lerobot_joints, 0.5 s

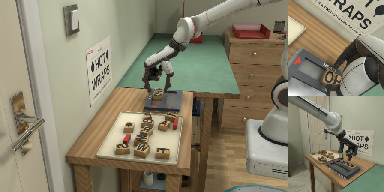R joints 14 -2 121 14 35 -46, 573 -68 858, -4 0 -100, 99 10 -4, 31, tips 22 31 177, 21 104 178, 9 62 105, -14 57 93, -30 56 83. Torso joints 342. Base. Camera 286 1058 1320, 27 -88 -39, -96 -29 -1
{"j1.pos": 14.5, "j2.pos": -2.0, "j3.pos": 120.6, "j4.pos": 13.6, "j5.pos": 35.4, "j6.pos": -45.6, "grip.pos": 22, "thumb_x.pos": 21.5, "thumb_y.pos": 30.8, "thumb_z.pos": 176.7, "index_x.pos": 21.3, "index_y.pos": 103.7, "index_z.pos": 178.4, "middle_x.pos": 8.8, "middle_y.pos": 61.5, "middle_z.pos": 104.7, "ring_x.pos": -14.1, "ring_y.pos": 57.2, "ring_z.pos": 93.1, "little_x.pos": -30.4, "little_y.pos": 56.3, "little_z.pos": 83.0, "t1.pos": 342.1, "forward.pos": 0.0, "left.pos": 0.0, "turn_left.pos": 0.0}

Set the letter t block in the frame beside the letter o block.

{"j1.pos": 14.0, "j2.pos": -2.7, "j3.pos": 120.6, "j4.pos": 12.0, "j5.pos": 36.0, "j6.pos": -43.5, "grip.pos": 22, "thumb_x.pos": 21.9, "thumb_y.pos": 30.6, "thumb_z.pos": 176.7, "index_x.pos": 21.2, "index_y.pos": 102.8, "index_z.pos": 178.5, "middle_x.pos": 8.6, "middle_y.pos": 61.8, "middle_z.pos": 105.1, "ring_x.pos": -14.1, "ring_y.pos": 57.2, "ring_z.pos": 93.6, "little_x.pos": -30.4, "little_y.pos": 55.7, "little_z.pos": 84.4, "t1.pos": 342.2, "forward.pos": 0.0, "left.pos": 0.1, "turn_left.pos": 0.0}
